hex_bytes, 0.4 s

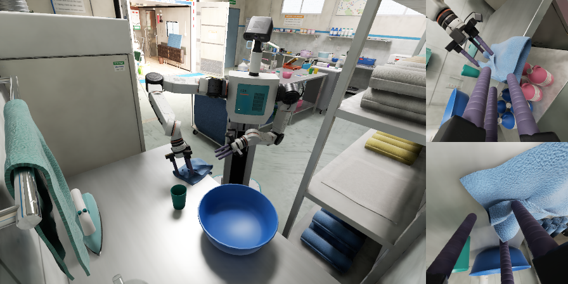R -104 693 850, 28 93 -22, 15 18 97, 75. L 66 666 980, -86 31 -41, -11 67 74, 36. Camera 1591, 3 51 86, 100 -6 0

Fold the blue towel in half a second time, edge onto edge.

7C37D772C8008008005A37FF7FF800800800800B07
